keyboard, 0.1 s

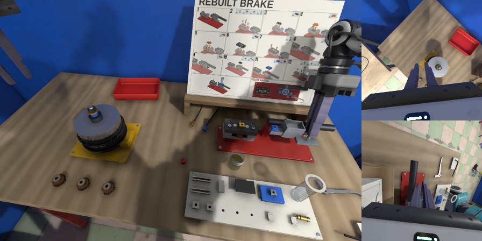R 390 396 316, -7 88 -47, -13 -47 -87, 9. L -341 196 307, -18 97 19, 71 -1 71, 20. Base. Head 0 48. Camera 482, 0 74 67, 100 0 0

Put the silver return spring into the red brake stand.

R> x9
